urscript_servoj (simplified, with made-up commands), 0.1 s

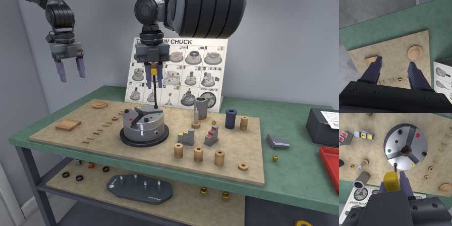R joints -3 -3 -26 94 -67 -95 -112, 306 -14 170, 2 0 -100, -41 91 -1, 22. L joints 18 56 -50 101 -68 -37 0, 331 330 160, 0 0 -100, 91 -40 0, 62. Torso joints 786. Base. Camera -302 -285 382, 85 31 -43, 33 -94 -2
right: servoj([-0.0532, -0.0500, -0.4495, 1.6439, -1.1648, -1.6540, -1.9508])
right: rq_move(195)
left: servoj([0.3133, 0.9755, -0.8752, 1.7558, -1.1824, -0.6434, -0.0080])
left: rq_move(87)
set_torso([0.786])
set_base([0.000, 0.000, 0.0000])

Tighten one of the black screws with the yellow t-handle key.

right: servoj([-0.0610, -0.0304, -0.4758, 1.6584, -1.0593, -1.6463, -1.7994])
right: rq_move(210)
